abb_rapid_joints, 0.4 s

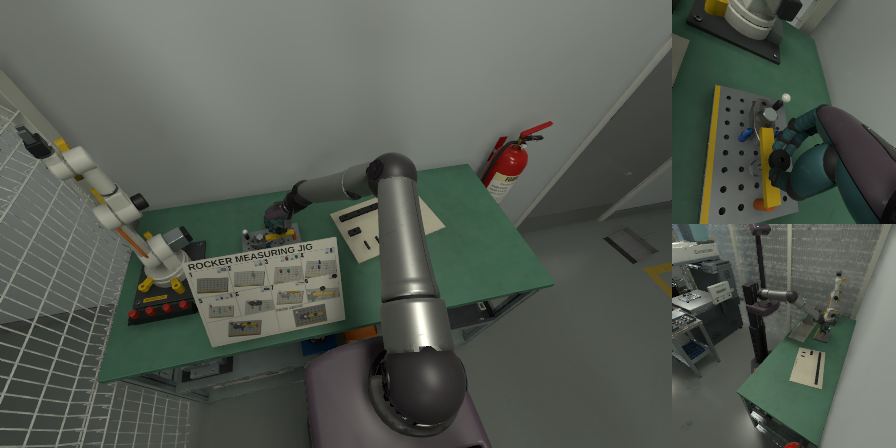R joints 9 79 37 67 -5 22 -65, 647 222 100, 0 0 -100, 43 90 0, 19, tips 15 29 124, 24 62 125, 6 64 126, -10 43 56, -22 42 51. Torso joints 909. Base. Head -11 53. Camera 17 140 927, 59 -12 -80, -20 -98 0
MoveAbsJ [9.0,78.7,37.5,67.4,-5.3,22.2,-65.3], vmax, fine, tool0;
g_MoveTo 18.8;
Set_thumb [14.8,29.0,124.0];
Set_index [24.3,61.9,125.4];
Set_middle [6.3,63.7,125.5];
Set_ring [-10.2,43.3,55.7];
Set_little [-21.8,41.9,50.7];
Set_torso [909.4];
Set_base [0.0,0.0,0.0];
Set_head [-11.5,52.7];

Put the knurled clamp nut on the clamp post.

MoveAbsJ [7.1,77.0,33.4,70.9,-2.6,14.2,-58.3], vmax, fine, tool0;
g_MoveTo 3.9;
Set_thumb [15.8,43.2,119.9];
Set_index [23.3,56.1,123.4];
Set_middle [5.3,54.9,122.6];
Set_ring [-10.2,43.1,55.6];
Set_little [-21.1,41.1,51.5];
Set_base [0.0,-0.1,0.0];
